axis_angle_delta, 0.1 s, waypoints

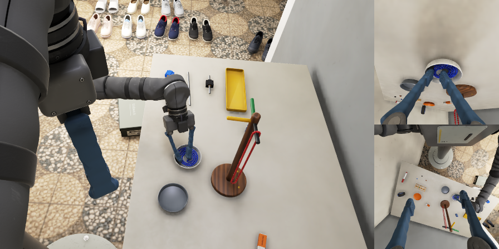R 327 -94 584, 0 0 -100, -16 99 0, 124. L 584 143 25, 0 -50 -87, 100 0 0, 17. Camera 362 -320 903, 26 54 -80, 94 -34 7

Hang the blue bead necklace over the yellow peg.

right position: 0.0 0.0 0.0
left position: 0.4 0.0 0.0; rotation: 0.28 -0.89 0.36 0.1; gripper: 1.7
